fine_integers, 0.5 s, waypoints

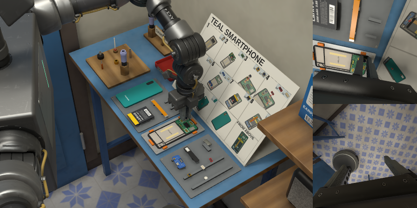R 372 -516 1058, 0 0 -100, 0 -100 0, 110. L 532 178 846, 0 0 -100, 93 37 0, 11. Base. Camera 260 -795 1939, 12 69 -72, 98 -19 -1
37208,-51554,105805,-31413,2,3,11000,53192,17836,84634,17653,25970,14,1088,0,0,0

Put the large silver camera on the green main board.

37237,-51561,105790,-31415,1,3,11000,53219,17808,84607,17656,25969,-41,2588,-5,0,3
